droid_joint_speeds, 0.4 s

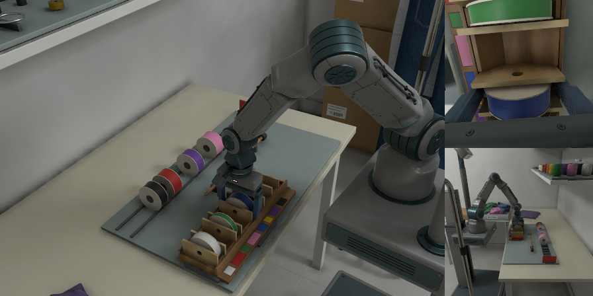R joints -72 43 -43 123 54 35 73, 393 250 65, 0 1 -100, 99 11 0, 96. Torso joints 511. Base. Camera -146 1001 897, 51 -65 -57, -79 -61 -2

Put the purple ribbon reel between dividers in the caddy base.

[-0.16, -0.18, -0.26, -0.05, -0.31, 0.23, 0.23, 0.13, 0.000, 0.000, 0.000, 0.000]
